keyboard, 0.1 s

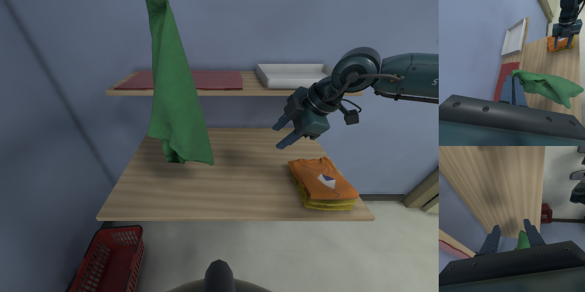R 163 260 379, -34 88 33, -1 35 -94, 49. L -124 -83 382, 58 50 64, 0 79 -61, 3. Base. Head 0 38. Camera 1355, 0 62 79, 100 0 0

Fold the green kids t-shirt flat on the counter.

L> d2 r10 s2 i1 x3
